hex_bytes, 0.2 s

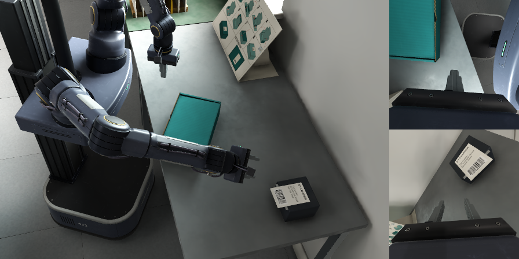R 246 1150 778, 67 67 34, -22 61 -77, 48. L -70 1127 1187, 0 100 0, -97 0 25, 0. Base. Camera 2037, 3 78 63, 100 -4 0

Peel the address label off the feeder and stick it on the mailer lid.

9128A27F88728D4A8B8FA8048007FF800800800FFF800800800
